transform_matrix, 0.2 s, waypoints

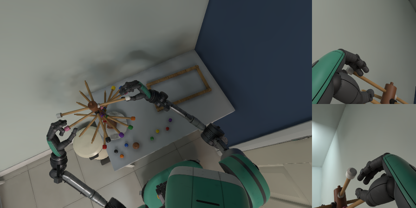R 594 61 337, 1 97 24, 51 -22 83, 14, tips 15 32 125, 24 61 125, 6 61 125, -10 41 66, -22 39 59. L 564 316 342, 30 -93 21, -59 -35 -73, 36, tips 14 -22 124, 23 -72 125, 6 -73 125, -10 -41 65, -22 -40 59. Base. Camera 251 67 1079, 31 -14 -94, -45 -89 -1
right matrix: -0.860 0.509 0.014 0.594 -0.112 -0.216 0.970 0.061 0.497 0.833 0.243 0.337; gripper: 0.014; thumb: 0.015 0.032 0.125; index: 0.024 0.061 0.125; middle: 0.006 0.061 0.125; ring: -0.010 0.041 0.066; little: -0.022 0.039 0.059
left matrix: -0.752 -0.587 0.298 0.564 -0.093 -0.353 -0.931 0.316 0.652 -0.728 0.212 0.342; gripper: 0.036; thumb: 0.014 -0.022 0.124; index: 0.023 -0.072 0.125; middle: 0.006 -0.073 0.125; ring: -0.010 -0.041 0.065; little: -0.022 -0.040 0.059
base: 0.000 0.000 0.000

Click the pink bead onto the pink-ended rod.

right matrix: -0.860 0.510 0.013 0.595 -0.113 -0.215 0.970 0.070 0.497 0.833 0.243 0.337; thumb: 0.015 0.033 0.125; index: 0.024 0.062 0.125; ring: -0.010 0.040 0.067; little: -0.021 0.039 0.059
left matrix: -0.753 -0.590 0.293 0.564 -0.090 -0.349 -0.933 0.306 0.652 -0.728 0.210 0.340; gripper: 0.035; thumb: 0.015 -0.022 0.124; ring: -0.010 -0.041 0.066; little: -0.021 -0.040 0.058
